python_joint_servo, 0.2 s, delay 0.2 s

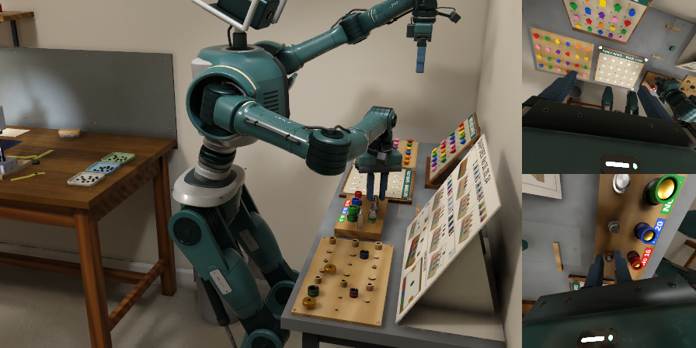R joints 79 28 -87 104 -100 91 -34, 418 -68 47, 0 0 -100, -94 -35 0, 21. L joints 114 36 -83 74 -76 115 -137, 501 226 343, 0 0 -100, 0 -100 0, 110. Torso joints 393. Base. Camera 500 -1527 655, -25 90 -36, 97 26 -1
right.servo_j([1.373, 0.480, -1.513, 1.823, -1.751, 1.585, -0.596])
right.gripper.move(0.021)
left.servo_j([1.989, 0.625, -1.447, 1.292, -1.325, 2.010, -2.397])
left.gripper.move(0.110)
torso.move(0.393)
base.move(0.000, 0.000, 0.000)

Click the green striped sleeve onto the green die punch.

right.servo_j([1.432, 0.624, -1.451, 1.934, -1.664, 1.648, -0.633])
right.gripper.move(0.032)
left.servo_j([1.989, 0.624, -1.447, 1.293, -1.325, 2.010, -2.396])
